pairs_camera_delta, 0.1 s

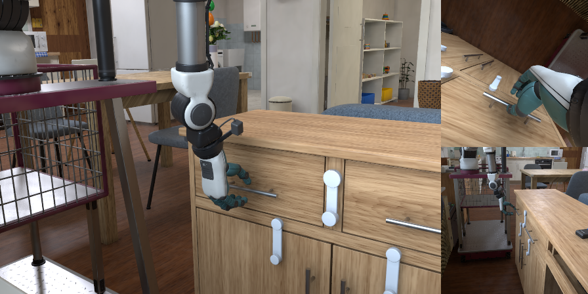R 52 96 973, 62 29 73, -30 95 -13, 27, tips 15 26 124, 21 67 125, 4 68 125, -12 69 122. Camera 944, -3 -97 -23

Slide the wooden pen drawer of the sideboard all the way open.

position x=+8 y=+0 z=+24 rotation rx=+0.1 ry=-0.2 rz=+0.1 grip=+1 thumb thumb_x=+0 thumb_y=+0 thumb_z=+0 index index_x=+0 index_y=+1 index_z=+0 middle middle_x=+0 middle_y=+0 middle_z=+0 ring ring_x=+0 ring_y=-1 ring_z=+0
